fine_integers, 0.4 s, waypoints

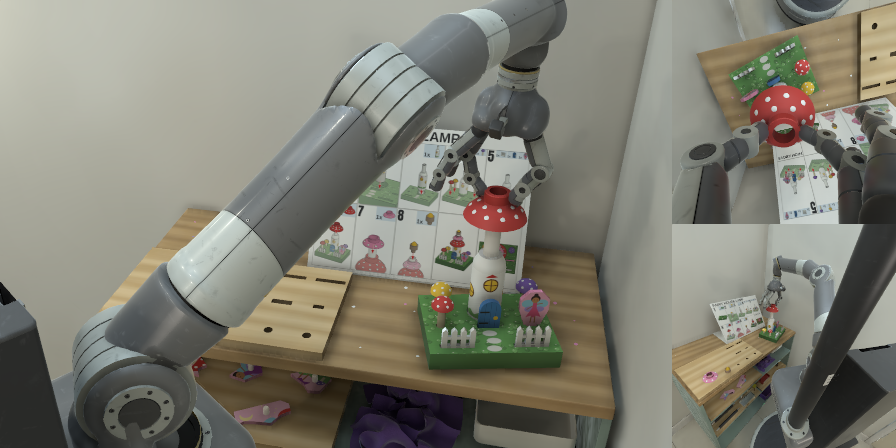R 720 23 283, -2 4 -100, -33 94 5, 35, tips 0 -31 175, 30 94 176, 0 28 178, -30 95 176. Camera -173 -591 828, 57 65 -50, 75 -66 0
72016,2324,28299,5316,-30872,-701,3510,0,-3054,17538,3034,9412,17618,0,2787,17767,-3034,9539,17623

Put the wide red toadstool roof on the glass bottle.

72101,2297,24243,5283,-30797,-620,2034,0,-1148,16940,3034,9422,17610,0,-58,16747,-3034,9531,17629
